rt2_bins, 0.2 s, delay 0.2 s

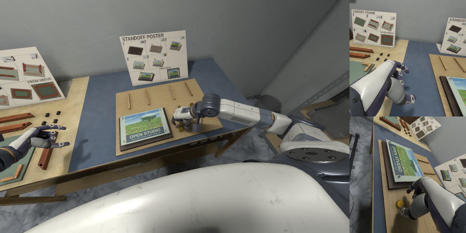R 404 -123 50, -2 4 -100, 62 79 2, 28, tips 15 17 125, 15 76 126, 6 44 74, -10 40 66, -22 39 60. L 432 374 137, 25 -58 -78, -91 -41 1, 38, tips 11 -9 124, 21 -88 125, 5 -36 72, -9 -34 63, -20 -35 59. Base. Head -15 56. Camera 119 -19 584, 54 -14 -83, -26 -97 0

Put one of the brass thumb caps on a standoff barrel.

0 127 127 127 128 128 129 182 128 128 128 128 128 128 128 128 128 128 128 128 128 128 128 127 133 130 128 128 129 156 128 128 128 128 128 128 128 128 128 128 128 128 128 128 128 128 128 128 128 128
